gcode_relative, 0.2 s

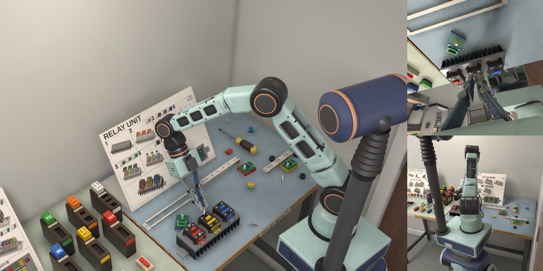R 357 263 121, -56 -6 -82, 10 -99 0, 8. Base. Camera -496 985 1382, 58 -49 -65, -62 -78 4

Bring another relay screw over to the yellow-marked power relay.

G91 G1 X-0.6 Y0.5 Z-6.2 A0.0 B0.0 C0.0 S7.0
